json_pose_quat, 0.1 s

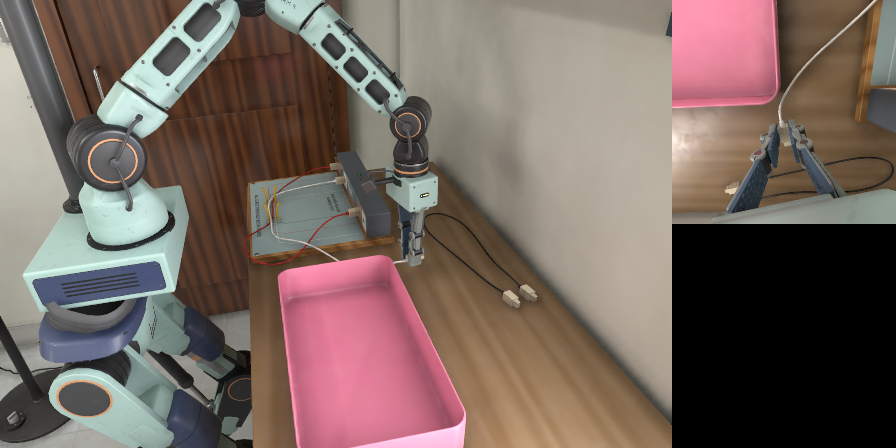R 544 -11 64, 0 0 -100, -22 98 -1, 17. Base. Camera 293 -805 621, 11 86 -50, 98 -17 -7
{"arm": {"position": [0.544, -0.011, 0.064], "rotation": [0.002, -0.111, 0.994, -0.003], "gripper": 0.017}, "base": [0.000, 0.000, 0.000]}

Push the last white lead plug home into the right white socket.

{"arm": {"position": [0.510, 0.045, 0.077], "rotation": [-0.003, -0.150, 0.989, -0.003], "gripper": 0.000}}
